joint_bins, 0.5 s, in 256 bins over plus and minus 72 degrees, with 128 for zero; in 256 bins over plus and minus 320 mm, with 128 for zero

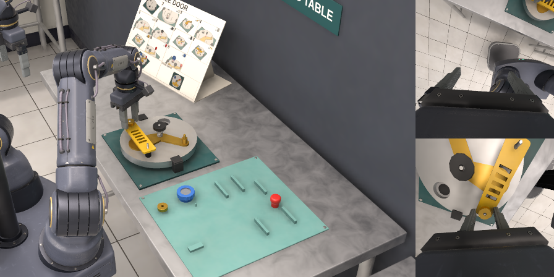R joints -58 63 -33 69 15 68 107, 468 131 85, 0 0 -100, -97 -23 0, 40. L joints -30 -28 -13 107 -26 105 13, 219 313 309, 0 0 -100, 0 -100 0, 110. Torso joints 510. Base. Camera -436 -1137 1172, 56 57 -60, 72 -70 1

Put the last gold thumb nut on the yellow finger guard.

128 106 132 148 116 125 92 93 128 128 128 128 128 128 128 255 128 128 128 128
